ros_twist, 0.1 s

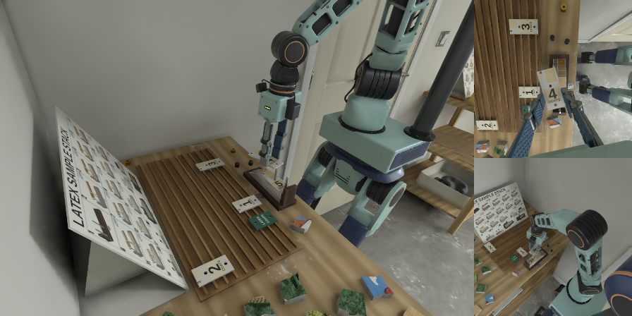R 398 -12 138, 1 0 -100, -97 -26 -1, 41. Base. Camera 832 460 533, -47 -69 -55, -85 52 7

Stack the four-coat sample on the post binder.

twist: {linear: {x: -0.044, y: 0.074, z: 0.007}, angular: {x: 0.00, y: 0.06, z: -0.64}}
gripper: {position: 0.032}
cmd_vel: {linear: {x: 0.000, y: 0.000}, angular: {z: 0.00}}
